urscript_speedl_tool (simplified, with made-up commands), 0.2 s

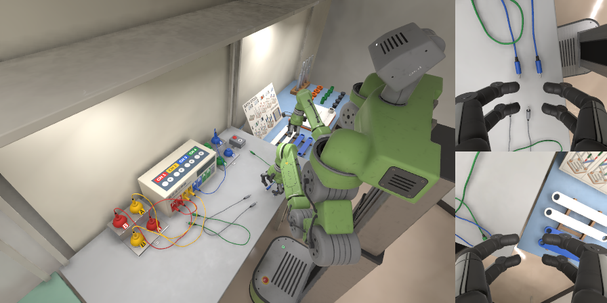R 413 862 1096, -4 100 0, 17 0 98, 32, tips 19 -24 130, 18 24 130, -18 24 130, -18 -24 131. L 248 911 722, -9 100 4, 63 9 -77, 33, tips 19 25 131, 18 -25 130, -18 -25 131, -18 25 130. Base. Camera 977, 2 68 73, 100 -3 0

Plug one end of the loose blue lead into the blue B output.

right: speedl(in_tool([-0.049, 0.011, 0.044, 0.01, -0.06, 0.04]), a=5)
right: rq_move(189)
right: set_thumb([0.000, 0.000, 0.000])
right: set_index([0.000, 0.000, 0.000])
right: set_middle([0.000, 0.000, 0.000])
right: set_ring([0.000, 0.000, 0.000])
left: speedl(in_tool([0.197, 0.051, 0.074, 0.04, 0.00, -0.72]), a=5)
left: rq_move(188)
left: set_thumb([0.000, 0.000, 0.000])
left: set_index([0.000, 0.000, 0.000])
left: set_middle([0.000, 0.000, 0.000])
left: set_ring([0.000, 0.000, 0.000])
set_base([0.000, 0.000, 0.00])
